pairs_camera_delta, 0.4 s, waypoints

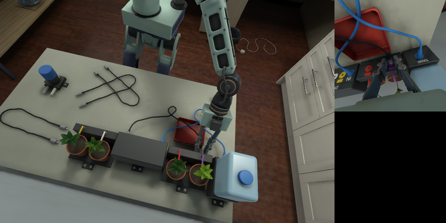R 139 146 665, -19 83 53, 97 24 -3, 24. Base. Camera 703, 8 -45 -89

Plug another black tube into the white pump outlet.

position x=-2 y=-11 z=-6 rotation rx=+0.0 ry=+0.3 rz=+0.5 | base forward=+0 left=+0 turn_left=+0.0
